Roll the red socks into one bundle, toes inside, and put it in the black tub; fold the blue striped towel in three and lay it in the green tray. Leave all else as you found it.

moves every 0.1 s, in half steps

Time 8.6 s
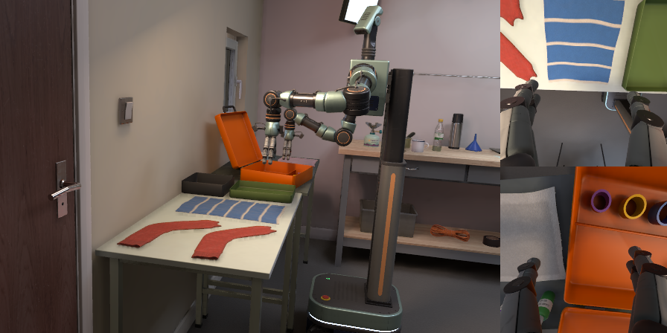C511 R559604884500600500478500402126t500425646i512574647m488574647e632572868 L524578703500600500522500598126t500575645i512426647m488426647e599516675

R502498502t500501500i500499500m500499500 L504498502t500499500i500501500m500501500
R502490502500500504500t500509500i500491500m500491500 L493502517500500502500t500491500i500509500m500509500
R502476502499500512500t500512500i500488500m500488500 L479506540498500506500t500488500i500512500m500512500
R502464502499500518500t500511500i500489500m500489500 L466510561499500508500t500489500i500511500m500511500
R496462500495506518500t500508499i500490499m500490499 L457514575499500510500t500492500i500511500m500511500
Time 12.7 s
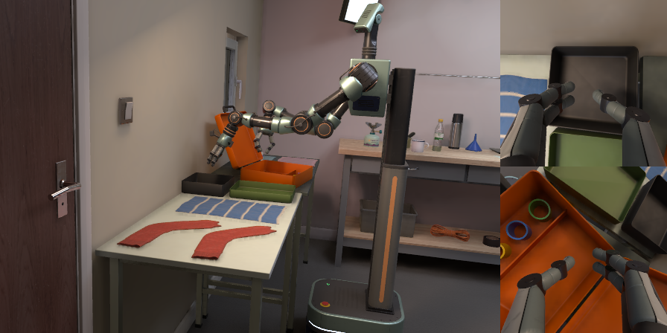C511 R522592841492592461409477465026t500478645i512521646m488521646e602561847 L460600781455589495519514597026t500522646i512479647m488479647e562545757

B498549496
B497553496
B497557496
B497561495
B497564495
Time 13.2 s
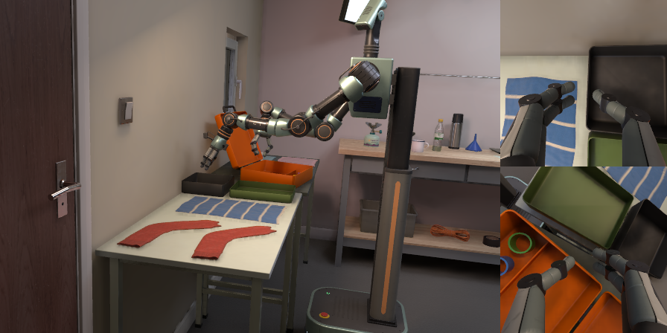C511 R517592813491592461409477467026t500478645i512521646m488521646e597561821 L455600754455589496521514597026t500522646i512479647m488479647e556545731

B497568495
B497571495
B497573494
B497576494
B497577494
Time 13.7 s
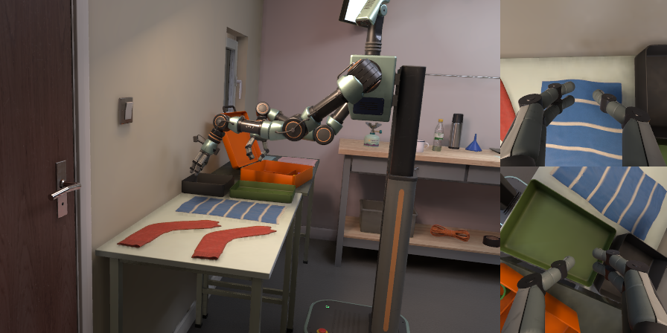C511 R511592778490592462408477468026t500478645i512521646m488521646e591561785 L447600721455589497523514596026t500522646i512479647m488479647e548545696

B496576495
B496578494
B496577494
B497579494
B497578494
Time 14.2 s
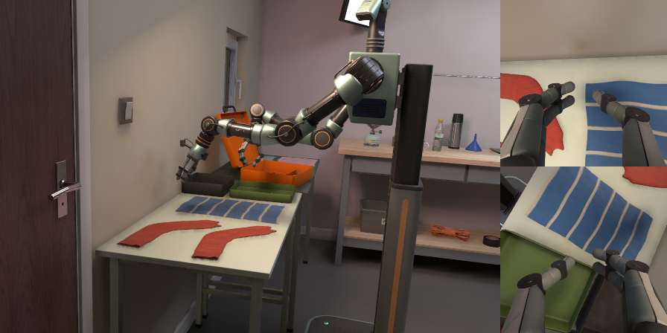C511 R503592741489592462407477470026t500478645i512521646m488521646e584561747 L438600685455589498525514596026t500522646i512479647m488479647e539545659

B497576494
B496575494
B496573495
B497571495
B497569495
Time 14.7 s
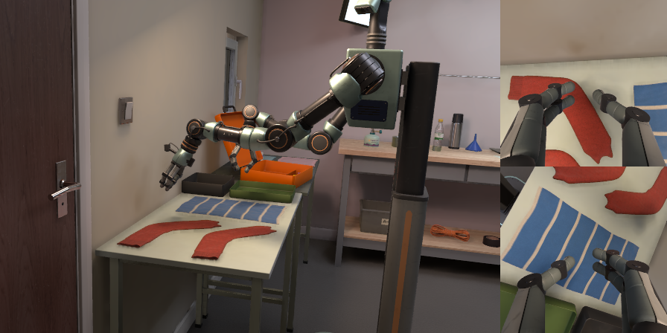C511 R496592710489592462407477472026t500478645i512521646m488521646e575561710 L430600655455589499526514595026t500522646i512479647m488479647e529545623

B497565495
B497561495
B498558495
B498554496
B497549497
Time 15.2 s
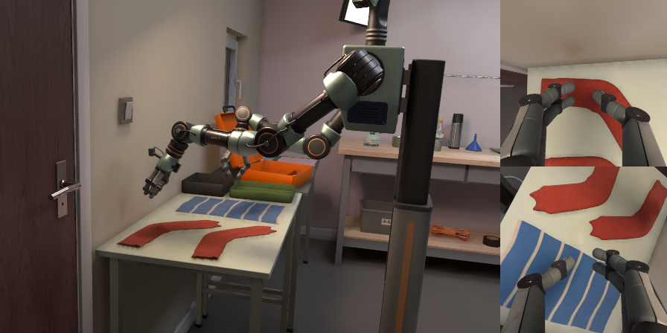C511 R488592679488592462406477474026t500478645i512521646m488521646e568561680 L420600625455589500528514595026t500522646i512479647m488479647e520545594

B497544497
B498541497
B499535497
B499530497
B499524498
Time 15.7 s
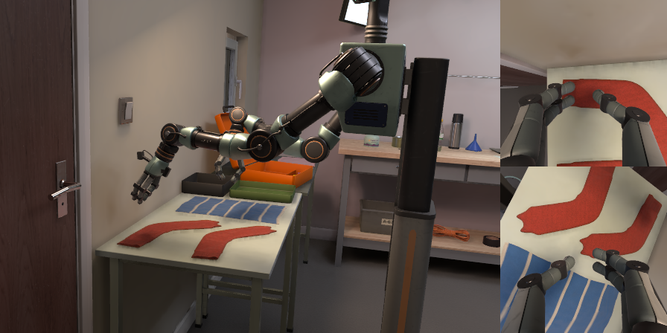C511 R483592662488592463406477475026t500478645i512521646m488521646e563561662 L415600609455589501529514595026t500522646i512479647m488479647e514545576

B499519499
B499513499
B499507499
hold
hold
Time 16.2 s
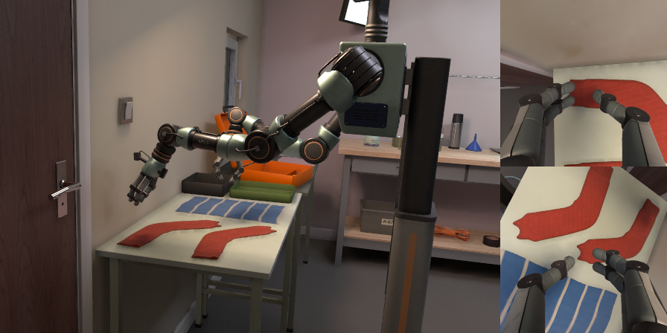C511 R482592658488592463406477475026t500478645i512521646m488521646e562561656 L414600605455589501529514595026t500522646i512479647m488479647e513545570

hold
hold
hold
hold
R502502498 L504500498
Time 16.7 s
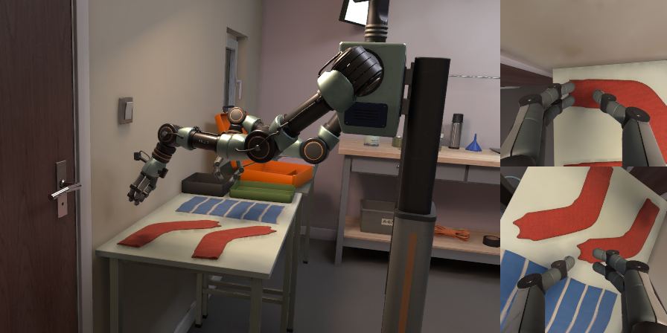C511 R482592658488592463406477475026t500478645i512521646m488521646e562561656 L414600605455589500529514595026t500522646i512479647m488479647e513545571

R502514500e496514502 L504512500e496510500
R502530500e496532502 L502530500e496528500
R502544500e498544502 L502546500e494540500
R502552500e500546502 L500552498e494540500
R502550500e500544502 L502550498e496540500
